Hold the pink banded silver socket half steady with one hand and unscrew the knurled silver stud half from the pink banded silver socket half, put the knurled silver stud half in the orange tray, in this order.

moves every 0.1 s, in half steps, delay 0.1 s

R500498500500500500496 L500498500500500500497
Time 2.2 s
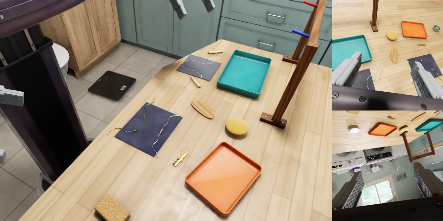C546 R443570306590541515489488599094e389478288 L523574413541564435418494442094e489470446

R504500503507504505500 L496504493502504503500
R513502507520510512492 L487510482503512510492
R522506511533518518500 L483516470505518518500
R531508515544524526492 L477524460509526525495
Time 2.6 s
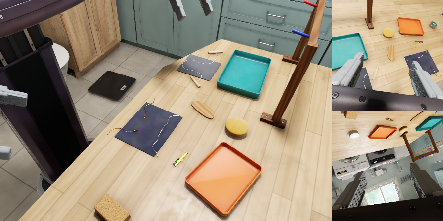C546 R445570308588546514498473596082e394476289 L521577409531568433415489449086e492470443

R535508517551526529500 L474528455512530525500
R535508517551528529493 L473528453512530525494
R533508518551528529500 L471528452514530524500
R530508520551526529492 L469530453519530521494
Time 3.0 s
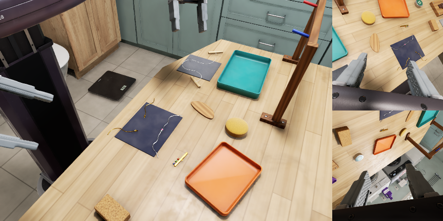C546 R453573311578560518527442577067e410470293 L515583398501577436409475468075e500471433

R530506520552526531500 L471532452522530519500
R529506518553528530492 L472536454523530517494
R529508518552528528500 L473538453526532513500
R529508518551528529492 L474540450528532509492
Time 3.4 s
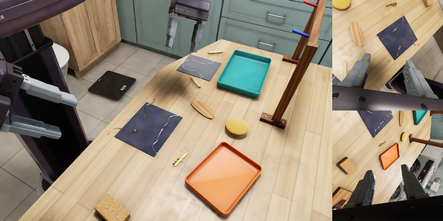C546 R460575316567568528556428541051e422466296 L509592387477586454407467485063e507475416

R527506519551528529500 L473544448531532501500
R527504519552528528493 L473548448530534497491
R525504520553528530500 L475552443529536491500
R524504519553528530492 L476558438527538483489
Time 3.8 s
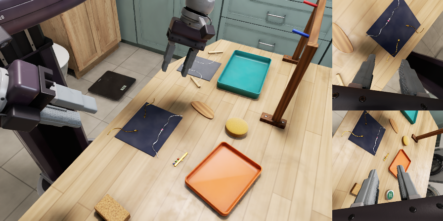C546 R466576319559570541575434504036e429467297 L505601377469593480405468500046e508480399

R524504519552528528500 L481564433522540474500
R523504517552528528494 L482568432515542469492
R520502516547526526500 L483564436504540470500
R517500513541522523500 L487560445496536472497
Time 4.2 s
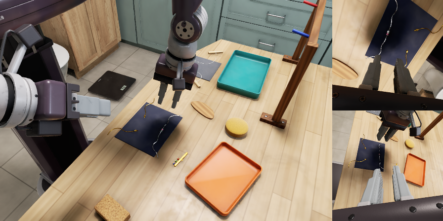C546 R472578323553564555585459466022e435471295 L501617362484599502405484527027e499490374

R513500511533518518500 L491546459492528477500
R508500509523514512500 L495532471493518483500
R505498504512508505500 L497518486495510491500
R502498503505502502497
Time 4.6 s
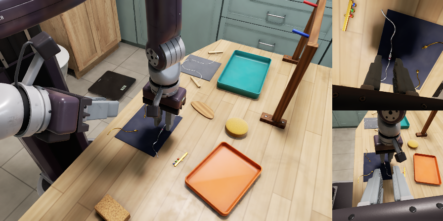C546 R474578325553557563583480448022e438476293 L499626353499600500411499545024e491500362

R499498503500500500497
hold
hold
hold
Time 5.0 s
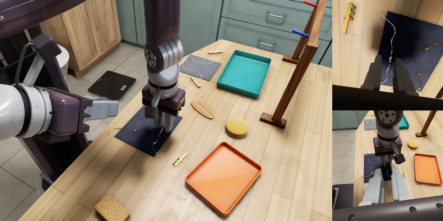C546 R474578325553557563583480448019e438476293 L499626353500600500411500545024e491500362

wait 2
L499498503
R498496505
hold
R499498503 L499498503
hold
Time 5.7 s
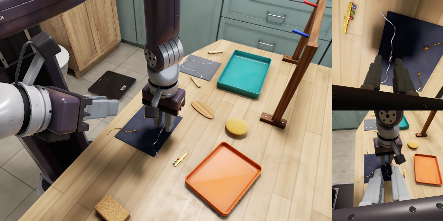C546 R474578325553557563583480448019e438476294 L499626353500600500411500545024e492500362

L499498503
hold
L498502505500502500500
L499504507
L499506507
L498508508500502500500
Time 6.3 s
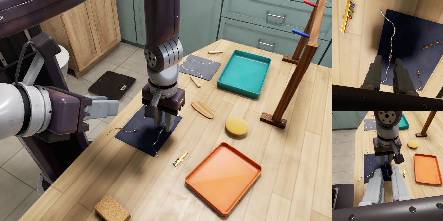C546 R474578325553557563583480448019e438476294 L499627354500600500411500546024e492501363

L498508508
L499506507
L500508509
L500508509
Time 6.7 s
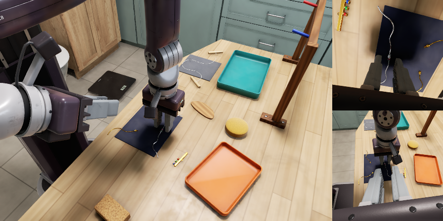C546 R474578325553557563583480448019e438476294 L499629355500600500412500547024e493503363

L501508506
Re501500502 L501508506e509508495
L499508507e507506496
L499508507e506510499
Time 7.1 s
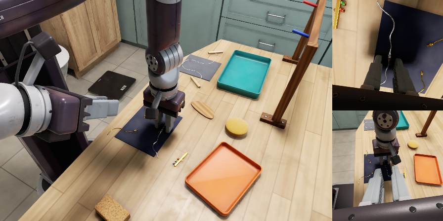C546 R474578325553557563583480448019e438476294 L499631356500600500412500547024e494505363

L501508506e504510500
L498498501
L498498501
hold
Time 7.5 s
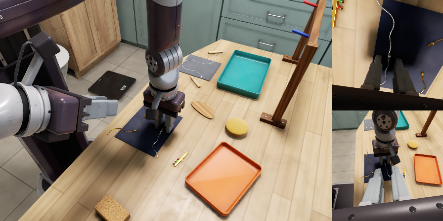C546 R474578325553557563583480448019e438476294 L499632356500600500412500547024e494505363

hold
hold
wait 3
L499498503500500500497
hold
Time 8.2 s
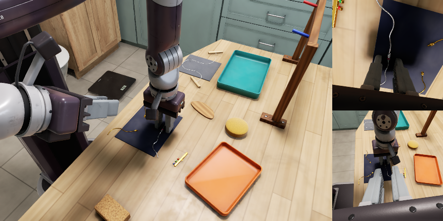C546 R474578325553557563583480448019e438476294 L499632356500600500412500547024e494505363

L499498503500500500497
hold
L500500500500500500497
hold
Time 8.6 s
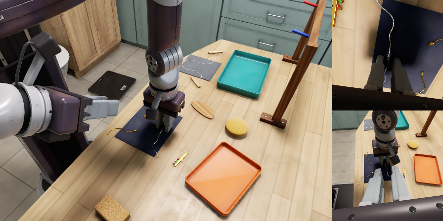C546 R474578325553557563583480448019e438476294 L499632357500600500412500547015e494505363

L498498501499500498497
hold
L499498503500500500497
hold
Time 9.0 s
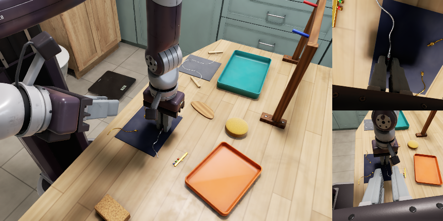C546 R474578325553557563583480448019e438476294 L499632356500600500412500547007e494505363

L501500502500500500497
hold
L498498501
hold
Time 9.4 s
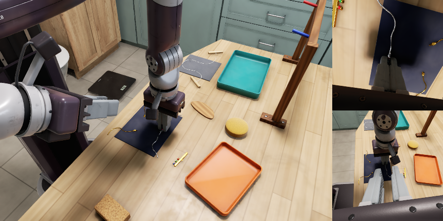C546 R474578325553557563583480448019e438476294 L499632357500600500412500547004e494505363

hold
L499500503500500500506
hold
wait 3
R506506510 L501484502498502501490
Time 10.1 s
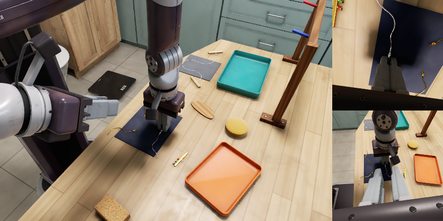C546 R474578325553557563583480448019e438476294 L499632356500600500412500547004e494505363

R513512518 L498470501495502503500
R519520526 L498456501491504508500
R527528535e538530518 L498442501483506514500e464466599
R532534541e524520514 L497444499478508522500e449480634
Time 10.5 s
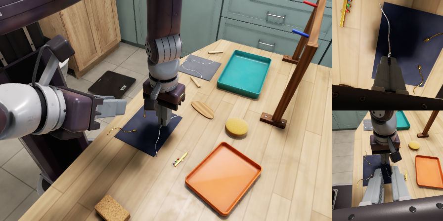C546 R479582330552557563583480449019e445480296 L500624355500600493413503549004e494498365

R533534543 L492438509476510527500
R533530543 L493446508479512532500e466498618
R534536540 L494462506476516534500
R533534539 L497466502472516532500e451530629
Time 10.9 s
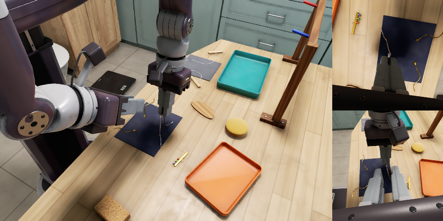C546 R485589338552558563584480449019e451486302 L500615355489597478416503554004e498491373

R533536539 L494474506471516530500e435546633
R527532540 L492472509473514529500e432546623
R522524536 L496468505484514529500e448538587
R518518524 L505474497495512528500e454536560
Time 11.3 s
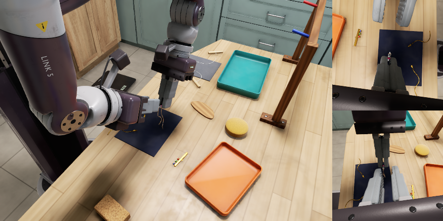C546 R493597347552558563583480449019e460495311 L499608356474586455421508561004e505490388

R515516514 L508486493499510523500e448540550
R508510507 L508492493504508519500e437538547
L504490495505508518500e435536544
Le430534539
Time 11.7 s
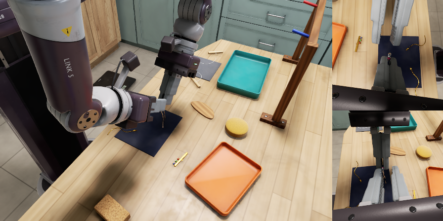C546 R495600349552558563583480449019e462498313 L499607356470582451422508562004e508491390

L503494498e428532536
Le428532536
Le428532536
Le428532536
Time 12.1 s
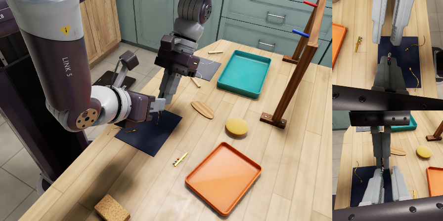C546 R495600349553558563583480448019e462498313 L499607356470582451422509562004e508491390

R498498501 Le428532536
Le428532536
Le428532536
R496498500 Le428532536
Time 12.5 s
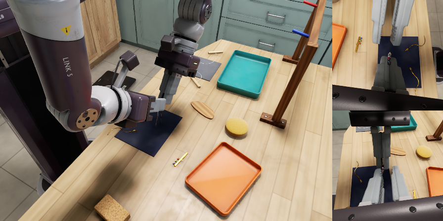C546 R495600350553558563583480448019e462498313 L499607356470582451422509562004e508491390

Le428532536
Le428532536
Le428532536
Le428532536
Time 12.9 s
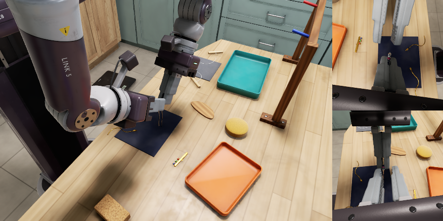C546 R495600349553558563583480448019e462498313 L499607356470582451422509562004e508491390

Le428532536
Le428532536
Le428532536
Le543496474
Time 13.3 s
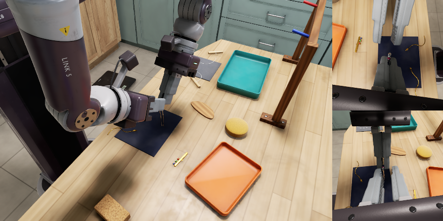C546 R495600349553558563583480448019e462498313 L499607356470582451422509562004e508491390

Le546494472
L493510504499500498500e505510497
hold
L490500506
